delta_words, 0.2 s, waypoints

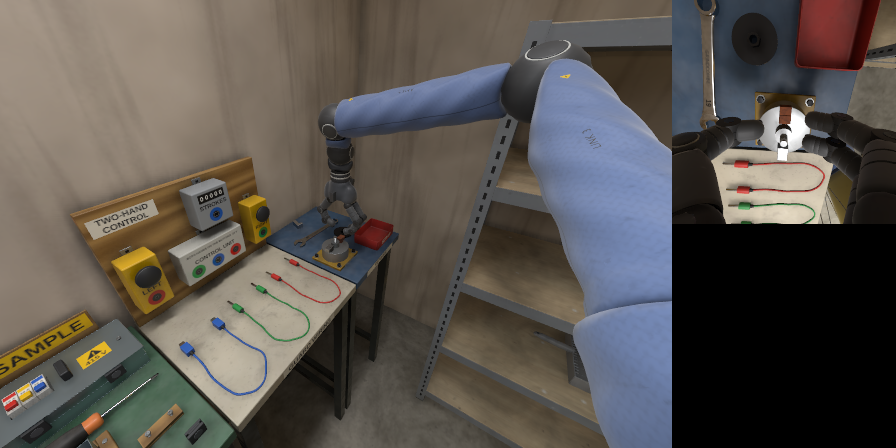R 14 486 757, 1 100 0, 83 -1 -55, 44, tips 0 -34 159, 15 33 160, -15 33 160. Base. Head -13 31. Camera 582, 0 53 85, 100 0 0

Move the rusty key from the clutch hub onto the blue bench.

R right 1 down 3 tipaway 0 close 7t500507500i500495500m500495500 B500500500 E501499
